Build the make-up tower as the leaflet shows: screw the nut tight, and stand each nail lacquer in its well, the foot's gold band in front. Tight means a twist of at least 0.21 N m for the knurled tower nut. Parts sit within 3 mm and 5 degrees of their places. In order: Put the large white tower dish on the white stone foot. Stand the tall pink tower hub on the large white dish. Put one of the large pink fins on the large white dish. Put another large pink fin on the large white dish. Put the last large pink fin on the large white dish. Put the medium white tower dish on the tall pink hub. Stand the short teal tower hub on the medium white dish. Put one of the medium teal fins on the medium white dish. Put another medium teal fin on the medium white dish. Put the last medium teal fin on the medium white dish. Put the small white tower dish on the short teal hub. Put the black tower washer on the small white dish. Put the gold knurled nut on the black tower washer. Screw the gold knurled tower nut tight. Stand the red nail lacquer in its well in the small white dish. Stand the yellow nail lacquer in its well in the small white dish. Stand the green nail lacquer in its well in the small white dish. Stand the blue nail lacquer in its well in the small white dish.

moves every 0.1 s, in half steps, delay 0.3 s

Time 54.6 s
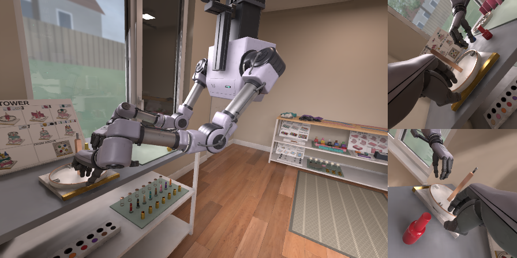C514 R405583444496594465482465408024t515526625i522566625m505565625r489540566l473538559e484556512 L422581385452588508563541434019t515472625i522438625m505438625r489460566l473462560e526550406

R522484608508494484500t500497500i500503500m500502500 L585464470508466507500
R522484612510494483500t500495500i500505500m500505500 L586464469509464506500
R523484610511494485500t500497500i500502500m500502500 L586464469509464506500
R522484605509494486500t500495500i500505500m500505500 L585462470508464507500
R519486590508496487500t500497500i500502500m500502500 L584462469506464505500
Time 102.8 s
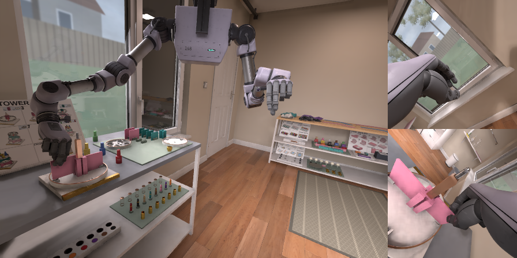C514 R388575394494597475589495456000t515541624i521554625m505553625r488543556l472540551e409495474 L566515396487582444545555570016t515469625i522438625m505438625r489460566l473462560e589515515

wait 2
Rt504521491i499485494m500491496
Rt501507498i500495498m500497499
Rt500499500i500501500m500501500
hold
Ri500501500
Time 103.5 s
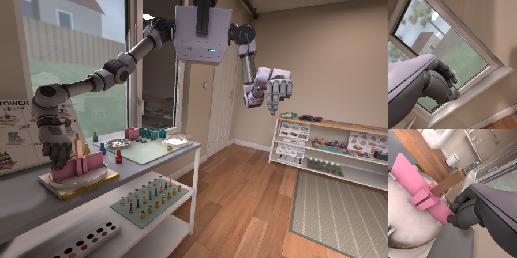C514 R388578393493597475589495456000t515540624i521554626m505553625r488543556l472540551e409493471 L566515396487582444545555570016t515469625i522438625m505438625r489460566l473462560e589515515

Rt500500499m500501500
Rt500498500i500503500m500503500
Rt500493500i501508500m500507500r500499503l500499502
R500500500t500492500i501507499m500507500r500498506l501498505
Rr500497507l501498505
Ri500501500r500498506l500499505
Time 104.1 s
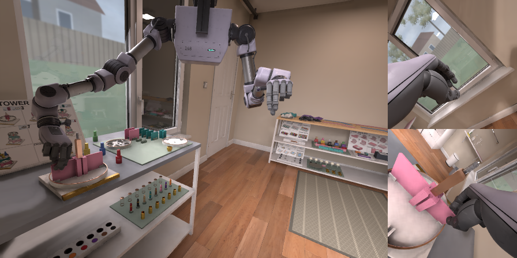C514 R388578394493597475589495456008t514536624i522559626m505558625r488543557l472539551e409493471 L566515396487582444545555570016t515469625i522438625m505438625r489460566l473462560e589515515

Rr500499504l500500504
hold
Rt501500501
Rl500500501
hold
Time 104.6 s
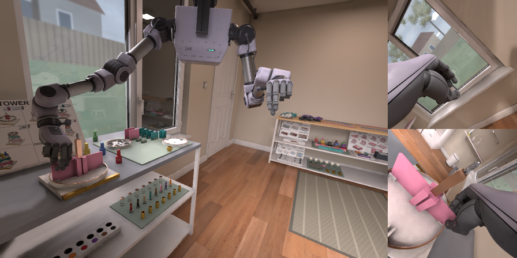C514 R388578394493597475589495456018t515530624i522564625m505563625r489540565l473538559e409493471 L566515396487582444545555570016t515469625i522438625m505438625r489460566l473462560e589515515

hold
R500476500
R499448498r500500501
R498418501
R498398501
R500386507502500499500
R503392518503500498500
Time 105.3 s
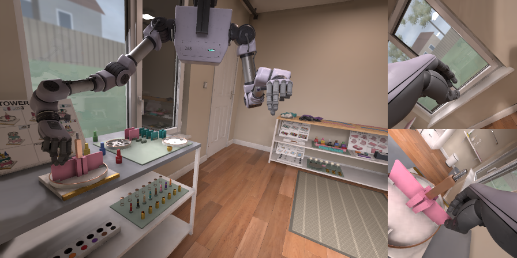C514 R388569393493597475589495455018t515530625i522564625m505563625r489540566l473538559e407497479 L566515396487582444545555570016t515469625i522438625m505438625r489460566l473462560e589515515

R506410545508498497500
R507434574511494495500
R509476597515492494500
R509506607517490493500
R511526611519492491500
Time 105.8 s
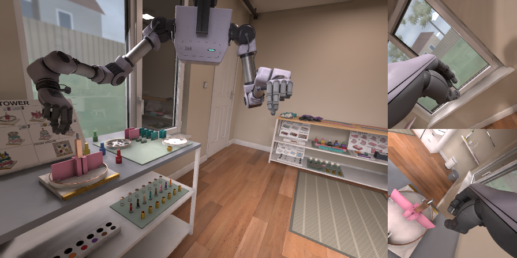C514 R389544402494598480590496457018t515530625i522564625m505563625r489540566l473538559e394495496 L566515396487582444545555570016t515469625i522438625m505438625r489460566l473462560e589515515

R510532612519492491500
R509534607517492493500
R510534609517492493500
R510534609520492493500
R510534609520490493500
